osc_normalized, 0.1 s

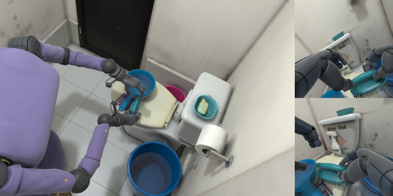R 672 159 145, 23 71 -67, 95 -31 -1, 9, tips 16 28 105, 26 53 106, 7 53 106. L 677 232 212, 33 -25 -91, -92 15 -37, 44, tips 17 -10 106, 26 -70 107, 7 -70 107. Camera 558 -433 1310, 14 50 -85, 99 -1 16

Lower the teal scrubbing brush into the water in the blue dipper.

[-0.013, -0.019, 0.023, 0.000, 0.001, 0.021, 1.00, 0.000, 0.000, 0.000, 0.000, 0.000, 0.000, 0.000, 0.000, 0.000, -0.002, -0.024, -0.023, 0.000, 0.000, 0.000, -0.08, 0.000, 0.000, 0.000, 0.000, 0.000, 0.000, 0.000, 0.000, 0.000]
